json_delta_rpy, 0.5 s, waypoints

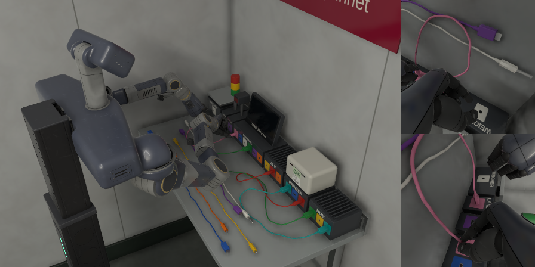R 627 196 48, 68 -24 -70, 34 94 1, 0, tips 15 33 126, 17 48 124, 6 44 68, -10 41 61, -21 40 55. L 617 392 84, 78 38 -50, 11 70 70, 5, tips 15 -33 124, 16 -61 125, 6 -44 74, -10 -40 66, -22 -39 60. Base. Camera -258 -1009 1091, 43 70 -57, 83 -55 -5

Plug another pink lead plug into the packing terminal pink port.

{"right": {"position": {"x": -13.6, "y": 1.9, "z": 8.5}, "rotation": {"roll": -0.3, "pitch": 0.0, "yaw": -0.1}, "grip": 0.01, "thumb": {"thumb_x": 0.7, "thumb_y": 9.1, "thumb_z": -2.5}, "index": {"index_x": -0.1, "index_y": -0.4, "index_z": 0.2}, "middle": {"middle_x": 0.0, "middle_y": 0.0, "middle_z": 0.7}, "ring": {"ring_x": -0.1, "ring_y": 0.3, "ring_z": 0.6}, "little": {"little_x": 0.2, "little_y": 0.0, "little_z": 0.0}}, "left": {"position": {"x": -6.0, "y": 0.9, "z": 1.2}, "rotation": {"roll": -1.6, "pitch": -1.4, "yaw": 4.1}, "thumb": {"thumb_x": -0.3, "thumb_y": 0.4, "thumb_z": 0.1}, "index": {"index_x": -0.6, "index_y": -1.0, "index_z": 0.3}, "middle": {"middle_x": -0.4, "middle_y": 0.2, "middle_z": -0.1}, "ring": {"ring_x": 0.0, "ring_y": -0.1, "ring_z": 0.4}, "little": {"little_x": 0.7, "little_y": 0.1, "little_z": -0.1}}, "base": {"forward": -0.2, "left": -0.1, "turn_left": 0.1}}
